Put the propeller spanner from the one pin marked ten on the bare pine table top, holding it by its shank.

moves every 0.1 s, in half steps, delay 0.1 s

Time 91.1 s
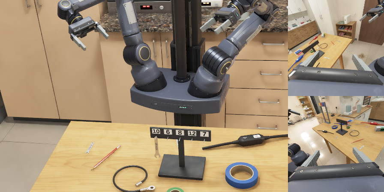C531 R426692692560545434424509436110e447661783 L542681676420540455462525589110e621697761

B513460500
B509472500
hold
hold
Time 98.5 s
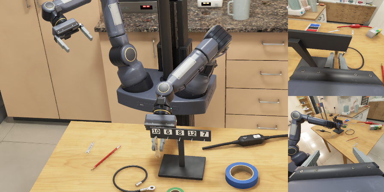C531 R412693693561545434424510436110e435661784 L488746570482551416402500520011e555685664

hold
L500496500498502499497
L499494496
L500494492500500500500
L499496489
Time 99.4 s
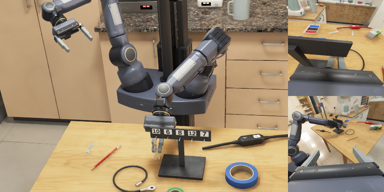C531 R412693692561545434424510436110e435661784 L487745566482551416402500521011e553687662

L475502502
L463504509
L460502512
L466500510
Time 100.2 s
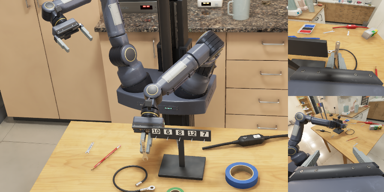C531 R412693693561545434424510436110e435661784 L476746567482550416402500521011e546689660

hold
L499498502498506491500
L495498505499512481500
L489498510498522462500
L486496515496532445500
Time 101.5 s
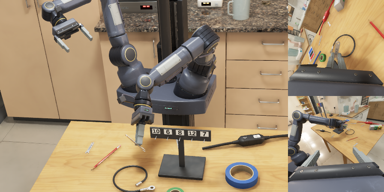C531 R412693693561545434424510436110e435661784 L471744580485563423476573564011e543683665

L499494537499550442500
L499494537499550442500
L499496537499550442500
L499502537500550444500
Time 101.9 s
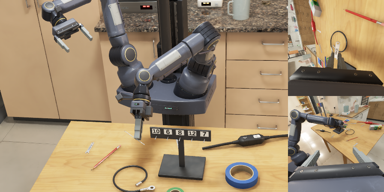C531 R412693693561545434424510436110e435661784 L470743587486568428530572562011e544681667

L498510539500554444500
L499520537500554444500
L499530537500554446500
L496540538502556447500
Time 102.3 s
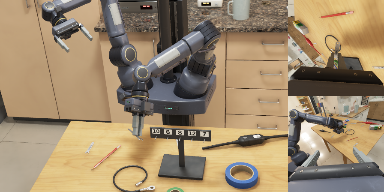C531 R412693693561545434424510436110e435661783 L470746594488573433576551541011e544681668

L499546537501558449500
L498552532501556451500
L499554529502552455500
L498552522502546461500
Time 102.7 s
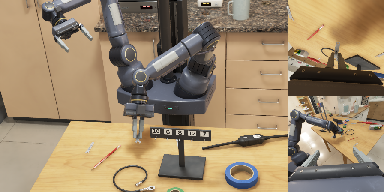C531 R412693693561545434424510436110e435661783 L469757601489578438598518505011e542683665

L500544516501534473500
L499536510500520484500
L500526506
L501518504501504498500
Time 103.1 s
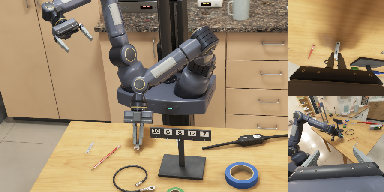C531 R412693693561545434424510436110e435661784 L468765604490580440599500484011e541686663

L502508501
L502506501
hold
hold
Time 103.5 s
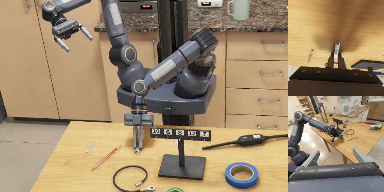C531 R412693693561545434424510436110e435661784 L468768604490580441599500483011e541686663

hold
L502498501500500500525
hold
hold
hold
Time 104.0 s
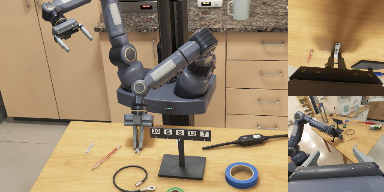C531 R412693693561545434424510436110e435661784 L468768604490580441599500483025e541686663

hold
hold
L501494504
L502484507
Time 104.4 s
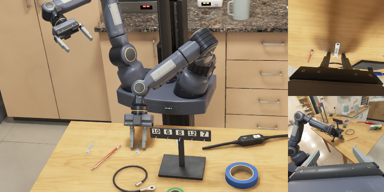C531 R412693692561545434424510436110e435661784 L468768604490580441599500483036e541686663

L503466513
L505446522e518480517
L507432535
L511422546
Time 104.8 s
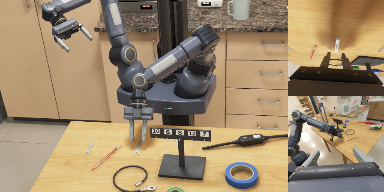C531 R412693692561545434424510436110e435661784 L469758609490580441599500483036e544682667

L509424552
L509428552
L508448539
L505464528
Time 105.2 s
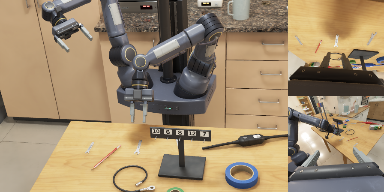C531 R412693693561545434424510436110e434661783 L471744618490580441599500483036e549674675

L504482518
hold
hold
L502498501
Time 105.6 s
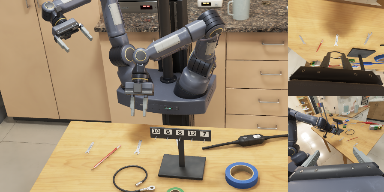C531 R412693692561545434424510436110e434661783 L471742620490580441599500483036e549673676

hold
hold
hold
hold
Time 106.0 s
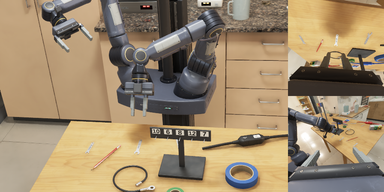C531 R412693693561545434424510436110e434661783 L471741620490580441599500483036e549673676

hold
hold
hold
hold
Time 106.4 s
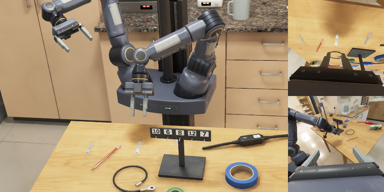C531 R412693693561545434424510436110e435661783 L471741620490580441599500483036e549673676

done
